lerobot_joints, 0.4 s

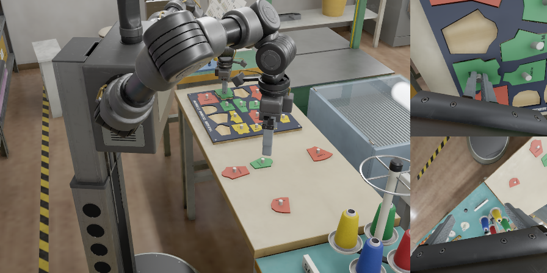R joints 147 37 -124 115 -76 41 167, 439 -295 434, 0 0 -100, 13 99 0, 110. L joints 80 91 -114 80 -56 5 -103, 274 719 39, 0 0 -100, -8 -100 0, 11. Torso joints 781. Base. Camera 383 -1244 1033, -9 84 -54, 100 10 -1
{"right_j1.pos": 147.1, "right_j2.pos": 37.1, "right_j3.pos": -124.1, "right_j4.pos": 115.3, "right_j5.pos": -76.0, "right_j6.pos": 41.1, "right_j7.pos": 167.3, "right_grip.pos": 100, "left_j1.pos": 79.9, "left_j2.pos": 90.7, "left_j3.pos": -114.0, "left_j4.pos": 80.4, "left_j5.pos": -56.4, "left_j6.pos": 5.3, "left_j7.pos": -103.2, "left_grip.pos": 10, "t1.pos": 780.9, "forward.pos": 0.0, "left.pos": 0.0, "turn_left.pos": 0.0}

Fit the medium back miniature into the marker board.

{"right_j1.pos": 147.1, "right_j2.pos": 37.1, "right_j3.pos": -124.1, "right_j4.pos": 115.3, "right_j5.pos": -76.0, "right_j6.pos": 41.1, "right_j7.pos": 167.3, "right_grip.pos": 100, "left_j1.pos": 78.3, "left_j2.pos": 89.7, "left_j3.pos": -115.2, "left_j4.pos": 79.6, "left_j5.pos": -53.7, "left_j6.pos": 6.0, "left_j7.pos": -102.6, "left_grip.pos": 0, "t1.pos": 780.9, "forward.pos": 0.0, "left.pos": 0.0, "turn_left.pos": 0.0}
